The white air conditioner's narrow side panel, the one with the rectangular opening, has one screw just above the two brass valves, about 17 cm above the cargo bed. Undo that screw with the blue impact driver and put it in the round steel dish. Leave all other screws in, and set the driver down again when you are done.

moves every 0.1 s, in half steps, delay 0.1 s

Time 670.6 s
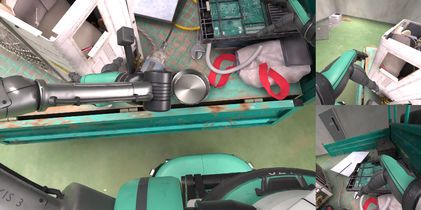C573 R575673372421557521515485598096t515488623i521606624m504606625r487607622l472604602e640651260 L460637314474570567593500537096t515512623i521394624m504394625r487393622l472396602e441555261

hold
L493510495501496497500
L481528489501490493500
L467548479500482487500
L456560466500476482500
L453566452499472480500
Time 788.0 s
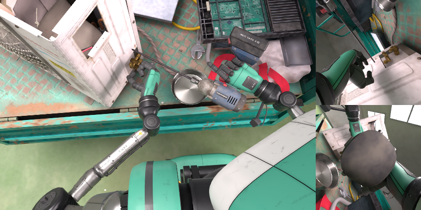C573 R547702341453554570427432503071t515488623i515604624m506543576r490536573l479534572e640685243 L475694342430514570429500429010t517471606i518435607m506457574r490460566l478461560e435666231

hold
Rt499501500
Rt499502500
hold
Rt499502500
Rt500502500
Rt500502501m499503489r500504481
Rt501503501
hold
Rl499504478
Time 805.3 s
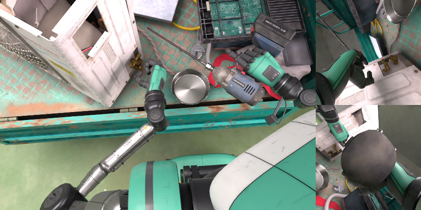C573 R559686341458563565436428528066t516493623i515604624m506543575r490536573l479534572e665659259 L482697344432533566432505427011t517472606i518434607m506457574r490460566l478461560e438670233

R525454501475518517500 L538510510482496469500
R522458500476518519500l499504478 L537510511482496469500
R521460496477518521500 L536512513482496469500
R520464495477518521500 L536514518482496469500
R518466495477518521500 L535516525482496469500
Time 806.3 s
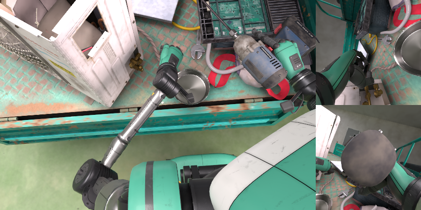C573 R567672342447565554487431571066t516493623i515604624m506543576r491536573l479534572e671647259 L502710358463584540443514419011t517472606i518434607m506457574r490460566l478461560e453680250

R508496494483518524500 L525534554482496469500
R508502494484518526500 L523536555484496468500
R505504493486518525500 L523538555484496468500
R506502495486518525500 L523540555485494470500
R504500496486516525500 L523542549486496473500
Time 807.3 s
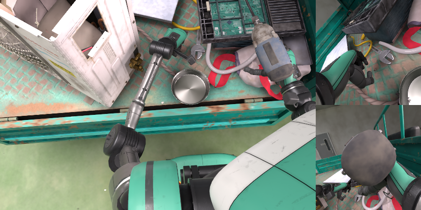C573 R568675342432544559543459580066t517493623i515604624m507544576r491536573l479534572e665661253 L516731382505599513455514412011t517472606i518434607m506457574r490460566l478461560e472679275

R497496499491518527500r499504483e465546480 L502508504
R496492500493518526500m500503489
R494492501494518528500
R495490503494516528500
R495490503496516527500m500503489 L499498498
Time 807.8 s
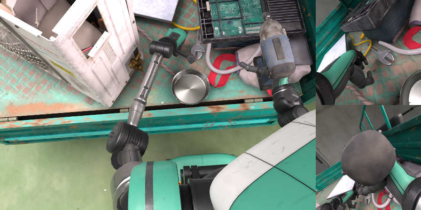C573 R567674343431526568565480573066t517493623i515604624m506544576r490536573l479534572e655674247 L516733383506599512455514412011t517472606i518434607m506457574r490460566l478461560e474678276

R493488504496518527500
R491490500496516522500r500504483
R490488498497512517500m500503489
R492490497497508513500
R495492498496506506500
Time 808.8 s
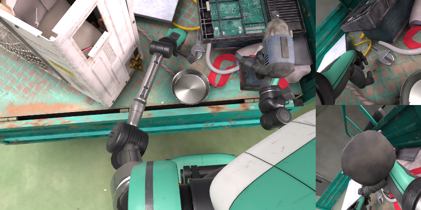C573 R565672345438507578578501562066t516492623i515604624m506544576r491536573l479534572e640685243 L516733383506599512455514412011t517472606i518434607m506457574r490460566l478461560e474678276

hold
hold
L501496497
hold
hold
hold
hold
Rt501500500
hold
hold
hold
hold
hold
hold
hold
hold
hold
Rt499500500
hold
Rm501503488
hold
hold
hold
hold
hold
Rm500503488
hold
hold
hold
hold
hold
hold
hold
hold
Rt500501500
hold
hold
Rm500503489
hold
hold
hold
hold
hold
hold
hold
hold
hold
hold
Rt501499500
hold
hold
hold
Rr499504483
hold
hold
Rt499501500
hold
Rr500504483
hold
hold
hold
hold
hold
Rm500503488
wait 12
Rm501503489
hold
hold
hold
hold
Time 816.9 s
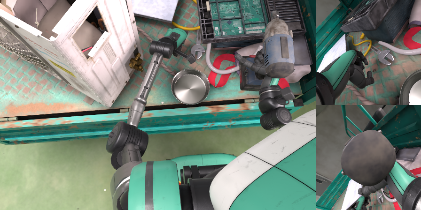C573 R565672345438507578578501562066t517493623i515604624m506544576r491536573l479534572e640685243 L516733383506599512455514412011t517472606i518434607m506457574r490460566l478461560e474678276

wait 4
Rm500503488
L499498498
L498504501497500499500
L499512503496498500500
L499522507493496504500
L499528512491496505500
L498530510491498505500
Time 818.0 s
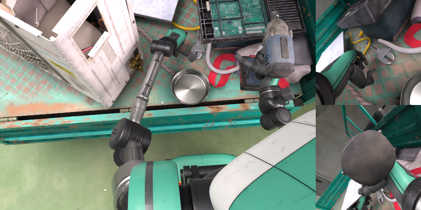C573 R565672345438507578578501562066t517493623i515604624m506544576r491536573l479534572e640685243 L516736384505599509456510411011t517472606i518434607m506457574r490460566l478461560e476677279

L499530507493498504500
L499526503495498503500
L498518501
L499512498
L499506498
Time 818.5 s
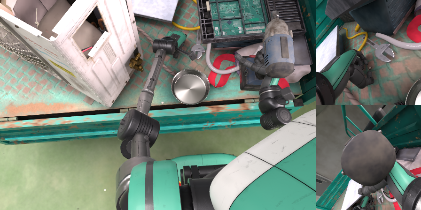C573 R565672345438507578578501562066t517493623i515604624m506544576r491536573l479534572e640685243 L516744386502600503458503409011t517472606i518434607m506457574r490460566l478461560e482674284

Rm500503489
hold
L499504498
hold
Lt500500501i499500501
hold
Lt500500502
Lt501500502
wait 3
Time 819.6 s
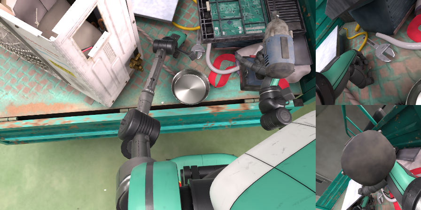C573 R565672345438507578578501562066t517493623i515604624m506544576r491536573l479534572e640685243 L516744386502600503458504409011t517472606i517434608m506457574r490460566l478461560e482674284

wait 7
Lt500499501
hold
hold
hold
hold
hold
Lt500499500
hold
Rl499504478
Rm500503488
hold
Rl500504478
Li500500499
hold
L501506497
Lt500500501i500500501
Li500500501
hold
hold
hold
Rm501503488
hold
hold
L500502496t501500501
Rl500505478 L501500493
L502500490t501500501
L504500489
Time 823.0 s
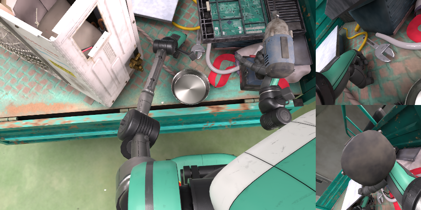C573 R565672345438507578578501562066t517493623i515604624m506544576r491536573l479534572e640685243 L516744386502600503458504409011t517471606i518434608m506457574r490460566l478461560e482674284

L502504490
hold
R501494497m500503489
Lt501502501
Rl500504478
hold
Lt501503501
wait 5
Lt500503502
hold
hold
Rm500503488
hold
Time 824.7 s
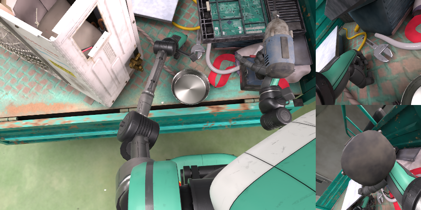C573 R565672345438507578578501562066t517493623i515604624m506544576r491536573l479534572e640685243 L517744385502600503458504410011t517472606i517434608m506457574r490460566l478461560e482675283

hold
Li499500500
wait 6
Lt500504502
hold
hold
Lt500503501i500500499
Li500500499
Li500501500
Li500500501
Lt501503501
Lt501503500
hold
Rl499504478 Lt500501500
Lt500497501i501505500
Lt500496501
Rl500504478 L498502496
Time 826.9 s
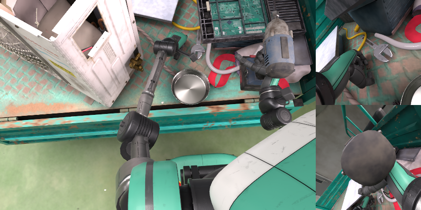C573 R565672345438507578578501562066t517493623i515604624m506544576r491536573l479534572e640685243 L517744385502600503458504409012t518474606i518435608m506457574r490460566l478461560e482675283

Lt500496500i500505500
Lt500496500i500505500
Li500505500
L498500496t500497500i501505500
L498500496t500496500i501505500
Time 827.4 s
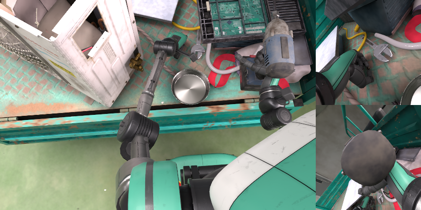C573 R565672345438507578578501562066t517493623i515604624m506544576r491536573l479534572e640685243 L517744385502600503458504409003t518468606i518443608m506457574r490460566l478461560e482675283

Lt500496500i501505500
Lt500496500
Rm500503489 L499502498t500497500i500502500
Lt500497500
Lt500500499r500500499
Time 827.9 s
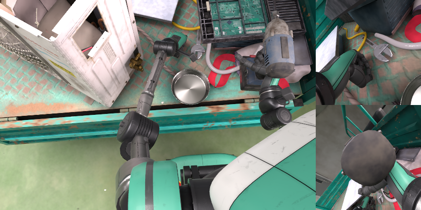C573 R565672345438507578578501562066t517493623i515604624m506544576r491536573l479534572e640685243 L517744385502600503458504409000t518464606i520448608m506457574r490460566l478461560e482675283

L498500496t500498498i500503498m500500498r500500498l501500498
Rl501505478 Lm500500497r500500497
Lt501497499i501504498m500500497r500500497l501499497
L499500498m500500497r500500497
Rm501503489l500504478 Lm500500497r500500497l501500497
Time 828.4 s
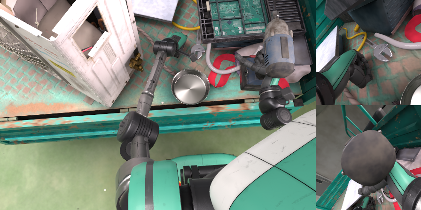C573 R565672345438507578578501562066t517493623i515604624m506544576r491536573l479534572e640685243 L516744385502600503458504409000t518463605i519449607m506457572r490460564l479461558e481675283

Lt500497499m500500497r500500497l500500498
Lm500500497r500500497l500500498
hold
Lm500500497r500499498l500499498
hold
hold
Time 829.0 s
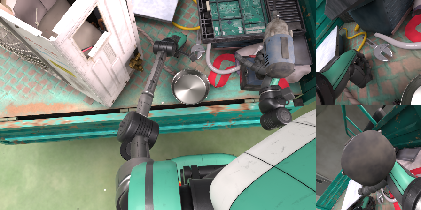C573 R565672345438507578578501562066t517493623i515604624m506544576r491536573l479534572e640685243 L516744385502600503458504409000t518463606i520449607m506456566r490460559l479460553e481675283

Rl500504478 Lm500499499r499499499l500499499
Rm500503489
hold
L499496498
L501494497
L501490497
L501484497
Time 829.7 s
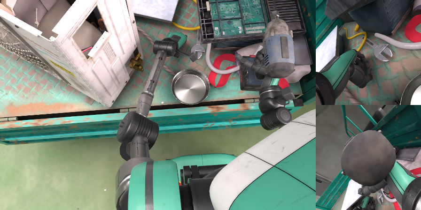C573 R565672345438507578578501562066t517493623i515604624m506544576r491536573l479534572e640685243 L516744385502600503458503409000t518463606i520449607m506456564r490459558l478458552e481675283

L500476500
L500472500
L500468500
L499466498
Rm500503488 L499460498
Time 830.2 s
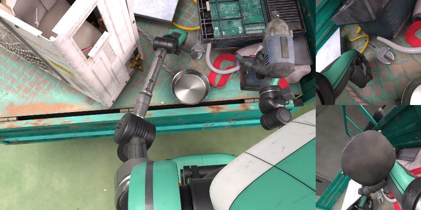C573 R565672345438507578578501562066t517493623i515604624m506544576r491536573l479534572e640685243 L516737385502600503458504409000t518463606i520450607m506456564r490459558l478458552e479676282

L501456497
L502460499
L499476498
hold
hold
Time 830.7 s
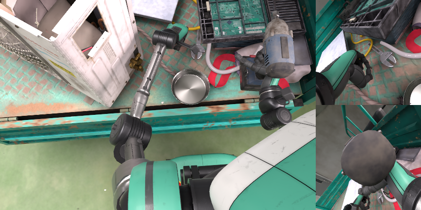C573 R565672345438507578578501562066t517493623i515604624m506544576r491536573l479534572e640685243 L516729384502600503458504409000t518463606i520450607m506456564r490459558l478458552e476675281

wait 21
Rl499504478
hold
hold
Rl500504478
hold
hold
Rm500503489
hold
hold
hold
hold
hold
hold
Rm501503489l500505478
hold
hold
hold
hold
hold
hold
Rr499504483
Rm500503489
Rl500504478
hold
hold
Rr500504483
hold
hold
hold
hold
Rm500503488
hold
hold
hold
hold
hold
hold
hold
hold
hold
hold
hold
Lt501497500i500504498r500499499
hold
hold
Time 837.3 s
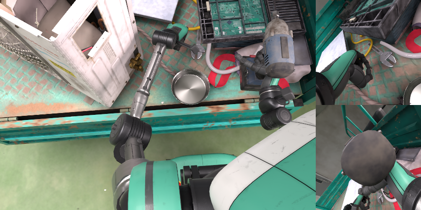C573 R565672345438507578578501562066t517493623i515604624m506544576r491536573l479534572e640685243 L516729384502600503458504409000t518463606i520450607m506456564r490459558l478458552e476675281

hold
hold
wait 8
L504492480504500500500
L508486458506498499500
L510480432507496496500
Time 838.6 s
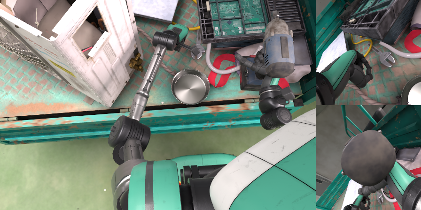C573 R565672345438507578578501562066t517493623i515604624m506544576r491536573l479534572e640685243 L517729382502600505458505409000t518462606i519450608m506456564r490458557l478458552e475676280

R500492496497500495500 L513476419509498495500
L516478411510498497500
L517484409510496497500
L517494409509496495500
L517504409507498496500
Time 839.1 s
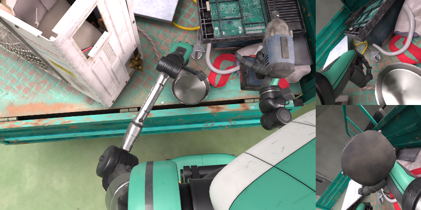C573 R565672345438507578578501563066t517493623i515604624m506544576r491536573l479534572e641685243 L521724361505599514462515409000t518462606i519450608m506456564r490458557l478458552e466685260

L516518411507498496500
L514530421507498496500
L509542446
L505546470
L503542487
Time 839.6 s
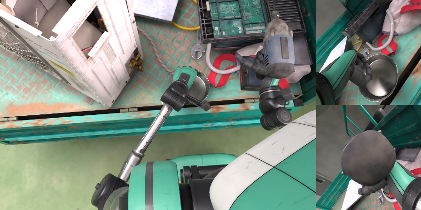C573 R565672345438507578578501562066t517493623i515604624m506544576r491536573l479534572e641685243 L524730343508598520464521409000t518463606i519450608m506456564r490458557l478458552e464688240

Rl499504478 L500534496
L498524496
L498514496
Rm501503489l500504478 L500506496
hold
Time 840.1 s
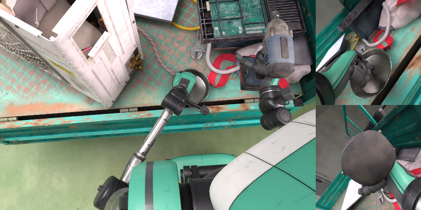C573 R565672345438507578578501562066t517493623i515604624m506544576r491536573l479534572e640685243 L524739342508598519463521409000t518463606i519450608m506456564r490458557l478458552e465689239

hold
hold
hold
Rm500503489
hold
hold
hold
hold
Rl500505478
hold
hold
hold
Rm500503489
hold
hold
Rl500504478
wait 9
Lt500498499i501505496
hold
hold
hold
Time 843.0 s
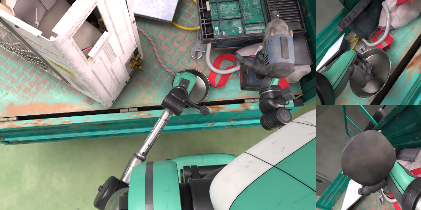C573 R565672345438507578578501562066t517493623i515604624m506544576r491536573l479534572e640685243 L524739342508598519463521409000t518463606i519450608m506456564r490458557l478458552e465689238

Rm500503488
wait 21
Rm501503489
hold
hold
hold
hold
hold
hold
hold
Rm500503488
hold
hold
hold
hold
hold
hold
hold
hold
hold
hold
hold
Rm500503489
hold
hold
hold
hold
hold
hold
hold
hold
hold
hold
hold
Rl499504478
hold
hold
Rl500504478
hold
Lt499498499
hold
hold
Rm500503488
hold
hold
hold
hold
Rl500505478
hold
hold
hold
hold
hold
hold
hold
hold
Rm501503488
Rl500504478
hold
hold
hold
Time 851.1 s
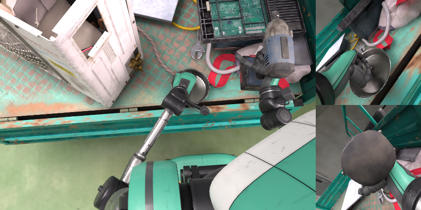C573 R565672345438507578578501562066t517493623i515604624m506544576r491536573l479534572e640685243 L524739342508598519463521409000t518463606i519450608m506456564r490458557l478458552e465689238

hold
hold
hold
hold
Rm500503489
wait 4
Li501504497
Lt500499500i501501499
Lt500501500i500499500
hold
Lt500503500i499498500
Lt500504500i499496500m500500501r500500501l500500501
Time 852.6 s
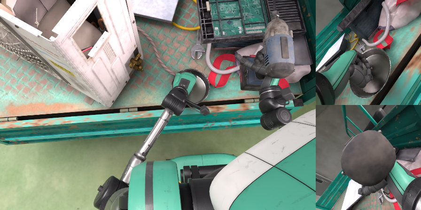C573 R565672345438507578578501562066t517493623i515604624m506544576r491536573l479534572e640685243 L524739342508598519463521409000t518464606i519449608m506456564r490458557l478458552e465689238

Lt500509500i499488500m500501505r500501504
Lt499509501i498486500m500500504l501503503
Lt500507501m500500504l500501503
Rm500503488 Lt500502500m500500505r500502504l500501502
Lm500501505l500500502
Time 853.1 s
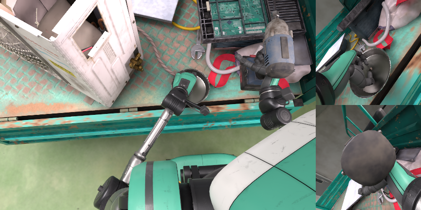C573 R565672345438507578578501562066t517493623i515604624m506544576r491536573l479534572e640685243 L524739342508598519463521409014t517474607i517434608m506456569r490459561l478460555e465689238

Lr500501503
Lt500499500m500500502r500500502l501500502
hold
L499496498r500499501l500500502
L499484498r500499501
L498472496l500500501
Re521488528 L498476496
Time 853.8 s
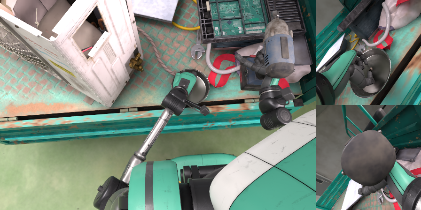C573 R565672345438507578578501562066t517493623i515604624m506544576r491536573l479534572e640685243 L524738342508598519463521409013t517473606i517433608m506457574r490460566l478460559e465689238

Re537474551
R499492498e540466562 L500496500l501501501
Re538464562
Re535462561 L499498498
Re530460559
